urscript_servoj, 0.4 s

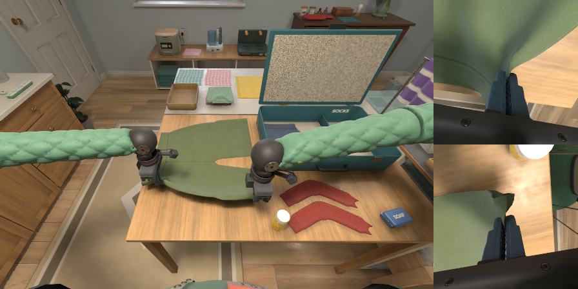R joints 84 48 -111 140 -109 76 5, 418 -134 914, -7 0 -100, -100 0 7, 4. L joints 71 59 -97 130 71 -79 -18, 504 230 879, -6 -1 -100, -100 1 6, 3. Torso joints 748. Base. Head 0 48. Camera 113 2 1510, 68 0 -73, 0 -100 0
servoj([1.4618, 0.8335, -1.9447, 2.4376, -1.8940, 1.3312, 0.0808]) # right
rq_move(246) # right
servoj([1.2372, 1.0322, -1.6987, 2.2691, 1.2382, -1.3870, -0.3071]) # left
rq_move(248) # left
set_torso([0.748])
set_base([0.000, 0.000, 0.0000])
set_head([-0.0008, 0.8364])

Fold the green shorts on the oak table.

servoj([1.5396, 0.8391, -1.8901, 2.3839, -1.7201, 1.3516, -0.0129]) # right
rq_move(242) # right
servoj([1.2800, 1.0150, -1.6635, 2.2304, 1.3411, -1.4365, -0.3481]) # left
rq_move(255) # left
set_torso([0.745])
set_base([0.000, 0.000, 0.0001])
